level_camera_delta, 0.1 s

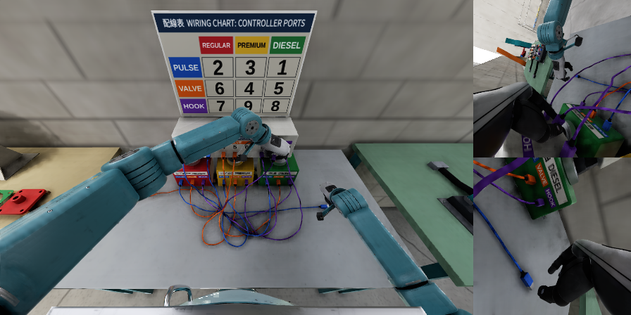R 386 600 331, 43 90 3, -7 0 100, 16, tips 15 25 124, 15 69 125, 7 43 74. L 139 421 409, 7 91 42, -99 0 17, 2, tips 13 -35 124, 16 -59 125, 7 -45 62. Base. Head 0 46. Camera 664, 0 72 69, 100 0 0

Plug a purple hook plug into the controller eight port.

R500500500500500500501t500500500i500500500m500500499 L500500500500500500498t505482494i502516494m500500500 B500500500
